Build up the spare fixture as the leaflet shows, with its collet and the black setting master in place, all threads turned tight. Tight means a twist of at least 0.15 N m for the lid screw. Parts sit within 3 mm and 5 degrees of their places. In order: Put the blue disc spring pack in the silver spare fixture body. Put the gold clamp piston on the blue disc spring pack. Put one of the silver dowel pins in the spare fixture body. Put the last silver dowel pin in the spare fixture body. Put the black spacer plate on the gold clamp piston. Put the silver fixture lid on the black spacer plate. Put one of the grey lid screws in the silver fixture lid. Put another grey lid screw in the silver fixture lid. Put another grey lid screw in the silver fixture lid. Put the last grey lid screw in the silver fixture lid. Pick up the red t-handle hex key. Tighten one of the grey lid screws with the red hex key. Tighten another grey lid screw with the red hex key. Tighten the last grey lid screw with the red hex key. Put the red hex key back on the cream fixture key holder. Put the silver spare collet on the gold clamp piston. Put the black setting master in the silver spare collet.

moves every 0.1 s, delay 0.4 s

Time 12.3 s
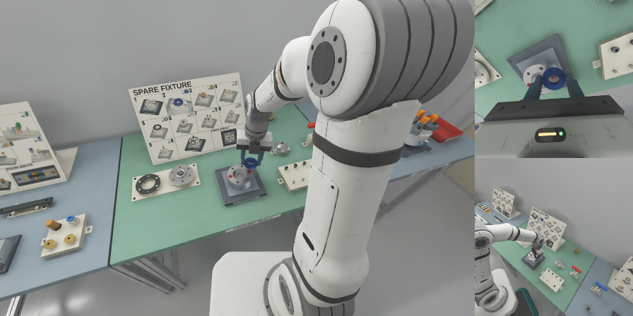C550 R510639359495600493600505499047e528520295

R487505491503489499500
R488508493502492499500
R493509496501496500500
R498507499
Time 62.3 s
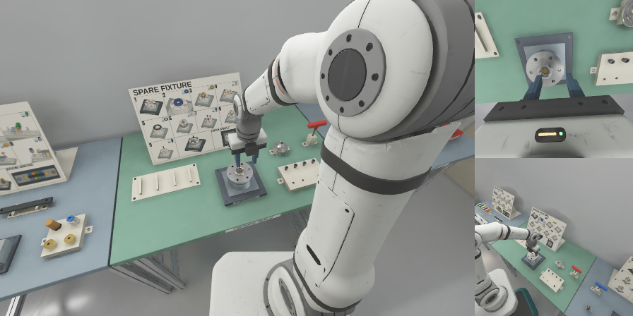C550 R508632356500600500596500529048e529517286

R545514513
R537517510
R525520507
R513520504
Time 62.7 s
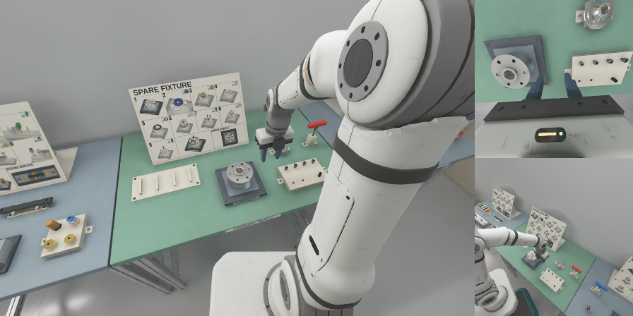C550 R529634362499600500596501529037e534518290

R505515502
R502509500
hold
hold
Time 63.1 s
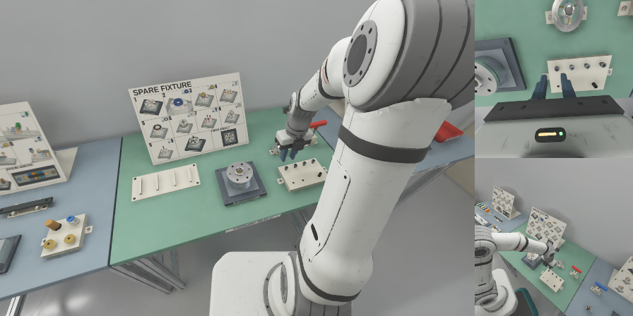C550 R545641366499600500596501529027e538520298

R499500500
hold
R500500500
hold
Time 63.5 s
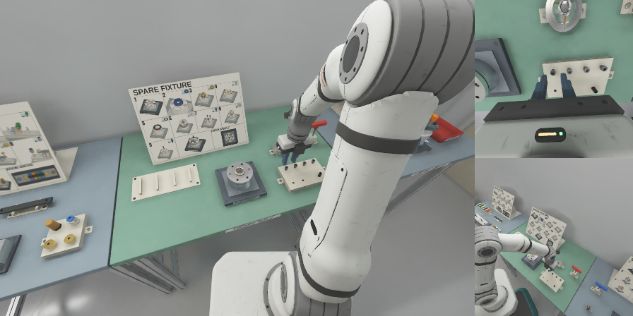C550 R546645366500600500596500529027e539522301

R500502500
R499507499
R499513498
R499517499
R499516499
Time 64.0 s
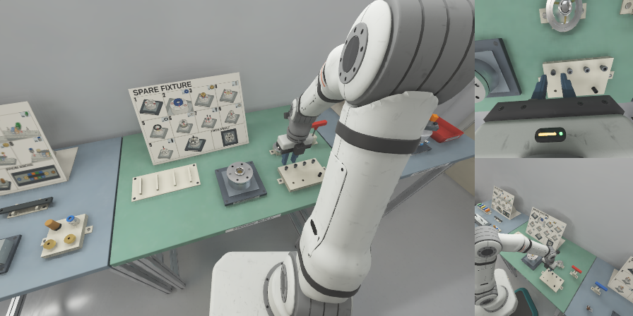C550 R546645366500600500596500529027e539522301

R500512499
R500507500
R500503500
hold
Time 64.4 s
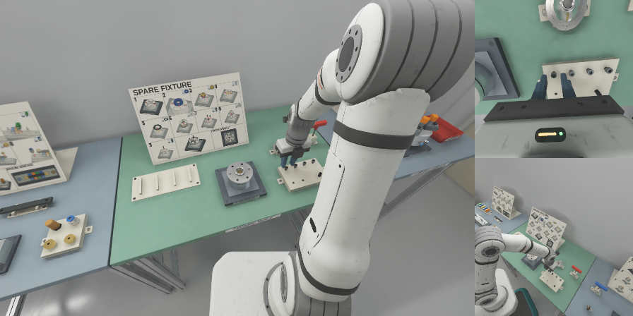C550 R546650366500600500596500529027e539523304

hold
R500500500500499500480
hold
R500500500500500500500
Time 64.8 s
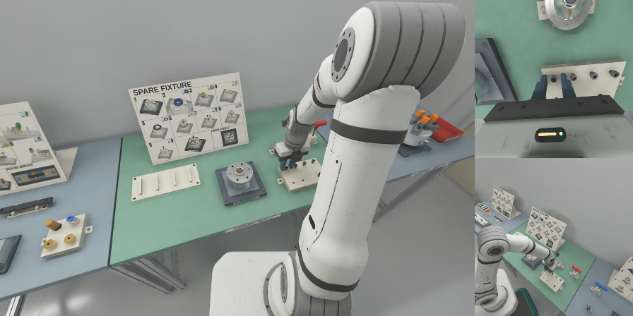C550 R546654366500600500596500529027e539524307

hold
hold
hold
hold
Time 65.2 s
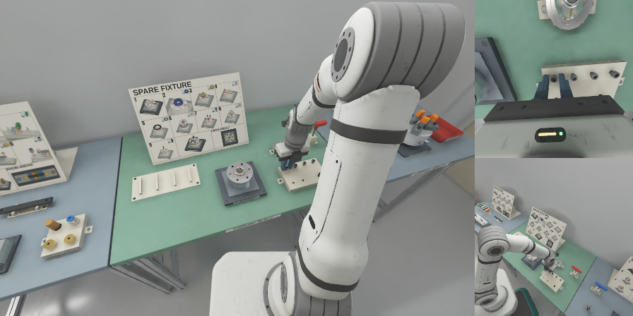C550 R546654366500600500595500530016e539524307

hold
R500492500
R500484500
R496473499
R491467498
R478464497
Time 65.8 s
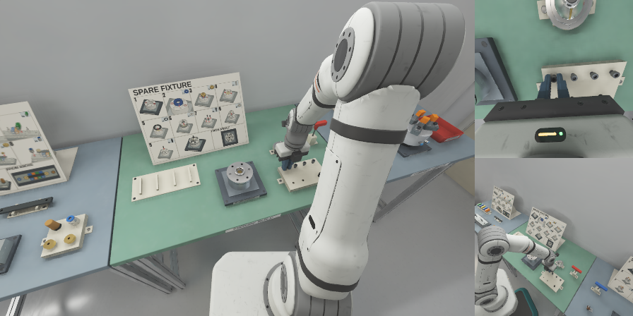C550 R546654366500600500596500530012e539524307

R466467496
R456475495
R451482494
R449487493
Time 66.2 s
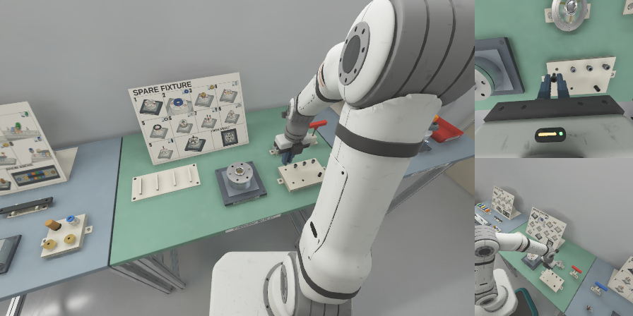C550 R543642365500600500596500530012e538521299

R449488493
R449490493
R449492494
R454499494
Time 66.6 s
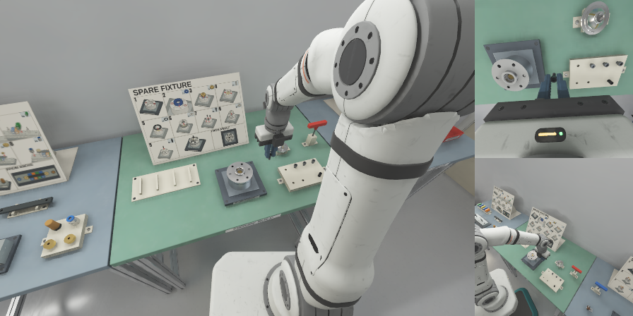C550 R524632363500600500596500530012e533518290

R462507495
R475514497
R487518499
R496515500500500500500
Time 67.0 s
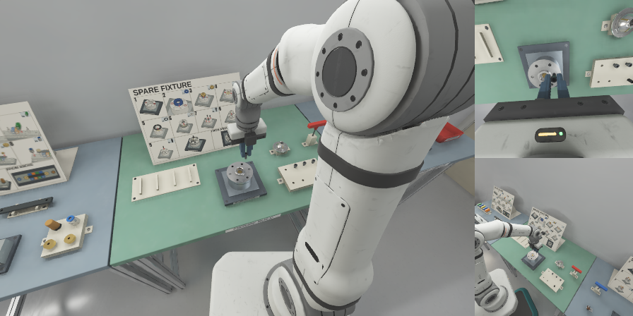C550 R503628360500600500596500530012e528518288

R499509500
R500503500
hold
hold
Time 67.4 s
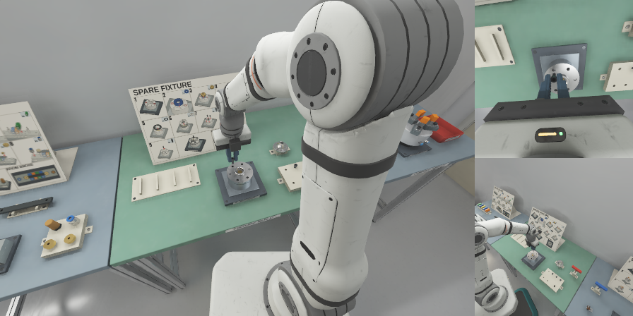C550 R494634359500600500596500529012e523519291

R500501500
R500502501
R500504501
R500505500
R500505499
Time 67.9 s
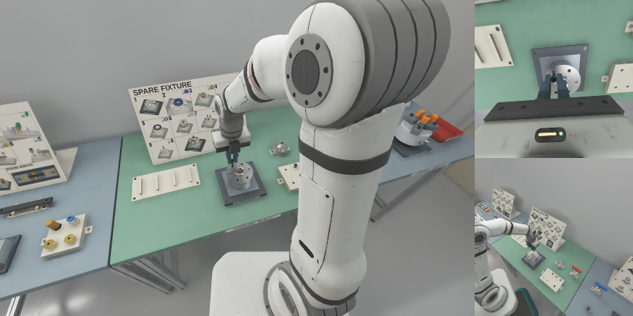C550 R494635359500600500596500530012e522520293

R500505500
R500505500
R500505500
R500504500
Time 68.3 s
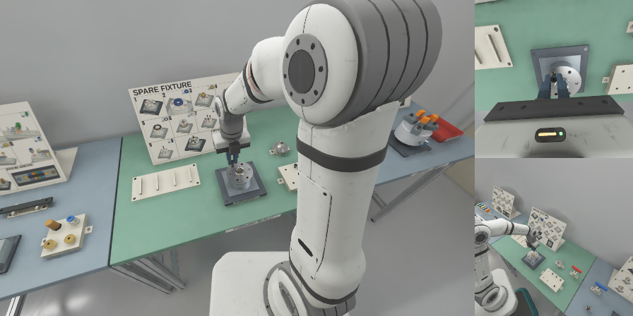C550 R494637360500600500596500530012e522520294

R500505500
R500505500
R500505500
R500504500
